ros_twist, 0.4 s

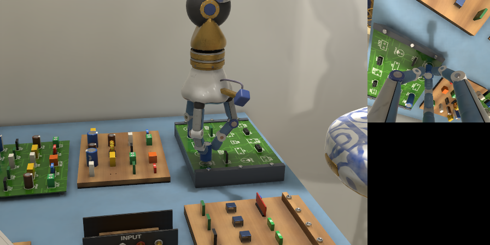R 467 20 71, -1 0 -100, 100 2 -1, 16, tips 0 -16 146, 13 7 146, -14 8 145. Base. Camera 604 848 455, -11 -92 -38, -99 11 1

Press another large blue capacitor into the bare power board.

twist: {linear: {x: 0.001, y: 0.001, z: -0.020}, angular: {x: 0.00, y: 0.00, z: 0.00}}
gripper: {position: 0.001}
thumb: {thumb_x: 0.000, thumb_y: 0.000, thumb_z: 0.000}
index: {index_x: 0.000, index_y: 0.000, index_z: 0.000}
middle: {middle_x: 0.000, middle_y: 0.000, middle_z: 0.000}
cmd_vel: {linear: {x: 0.000, y: 0.000}, angular: {z: 0.000}}
